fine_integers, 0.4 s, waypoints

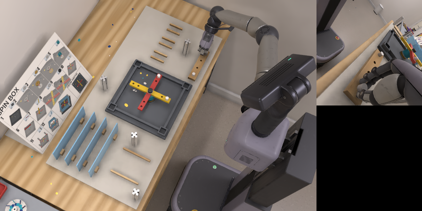R 366 -454 40, 0 -1 -100, 1 100 -1, 9, tips 12 26 105, 20 47 106, 6 48 106, -8 34 56. Base. Camera 227 587 1608, 13 -40 -91, -90 -43 6
36555,-45350,3963,-159,-31372,80,882,1214,2594,10511,2038,4701,10644,554,4771,10593,-808,3374,5578,0,0,0

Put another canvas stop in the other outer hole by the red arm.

36555,-45350,4963,-161,-31457,-21,0,1322,3485,10308,1946,4240,10495,557,4731,10483,-808,3375,5244,6,-18,0
